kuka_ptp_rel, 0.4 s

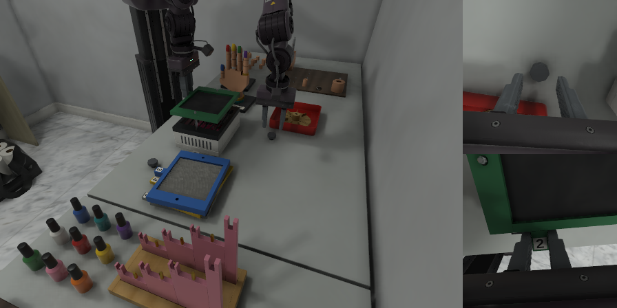R joints 96 24 -118 117 -65 -7 145, 356 -76 130, 1 0 -100, 57 -82 0, 19. L joints 86 7 -126 55 -56 16 94, 583 103 58, 0 0 -100, -77 -64 0, 42. Torso joints 818. Base. Camera 1098 -413 495, -65 45 -61, 57 82 0

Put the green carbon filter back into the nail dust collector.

R: PTP_REL {A1 -1.83, A2 -0.56, A3 -0.95, A4 -1.61, A5 1.14, A6 -1.48, A7 -1.10}
R: GRIP(0.0)
L: PTP_REL {A1 -0.03, A2 -0.06, A3 -0.02, A4 -0.12, A5 0.00, A6 0.06, A7 -0.03}
